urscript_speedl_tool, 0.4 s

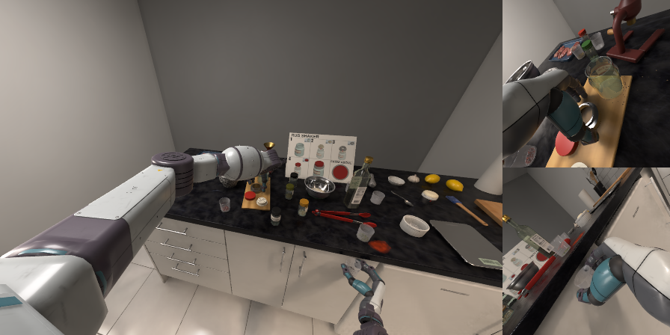R 421 709 386, -19 21 96, 98 0 20, 46, tips 21 24 153, 30 90 155, 6 91 155. L 38 603 806, -1 100 -1, 62 0 -78, 85, tips 22 -5 153, 30 -110 155, 5 -110 155. Base. Camera 1555, 0 51 86, 100 0 0

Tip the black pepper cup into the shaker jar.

speedl(in_tool([0.011, -0.034, -0.083, 0.00, 0.00, 0.00]), a=5) # right
rq_move(164) # right
set_thumb([0.000, 0.000, 0.000]) # right
set_index([0.000, 0.000, 0.000]) # right
set_middle([0.000, 0.000, 0.000]) # right
speedl(in_tool([-0.056, 0.002, -0.128, 0.00, 0.14, -0.01]), a=5) # left
rq_move(75) # left
set_thumb([0.001, -0.003, 0.000]) # left
set_index([0.000, 0.000, 0.000]) # left
set_middle([0.000, 0.000, 0.000]) # left
set_base([0.000, 0.000, 0.000])
